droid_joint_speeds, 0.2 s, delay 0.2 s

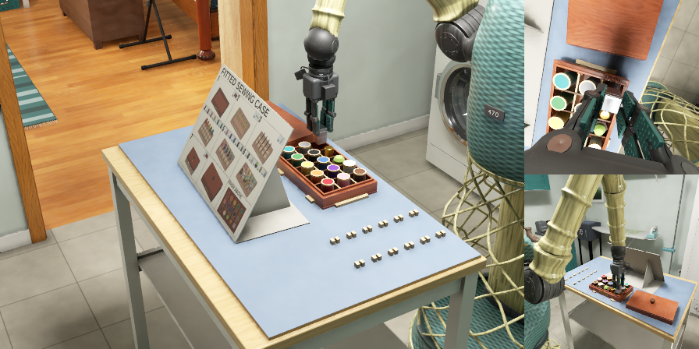R joints 163 19 -10 139 -39 -25 118, 469 -347 113, -1 -1 -100, -99 15 0, 28. Torso joints 605. Base. Camera 1631 1028 1032, -49 -70 -51, -81 59 -3

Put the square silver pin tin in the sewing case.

[-0.19, -0.03, -0.02, -0.02, -0.06, 0.18, 0.05, 0.79, 0.004, 0.000, 0.000, 0.00]
